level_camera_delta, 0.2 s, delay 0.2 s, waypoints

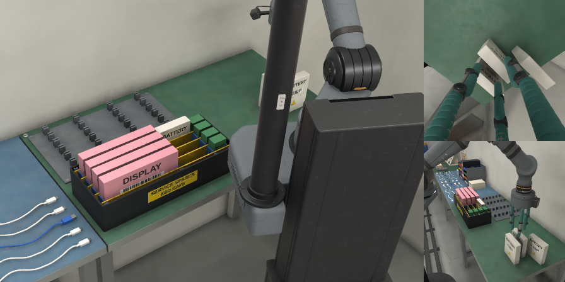R 261 1048 1620, 0 100 -1, -60 1 80, 52. Base. Camera 1187, 4 64 77, 100 -6 0

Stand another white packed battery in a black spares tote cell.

R501501503501500500500 B500500500
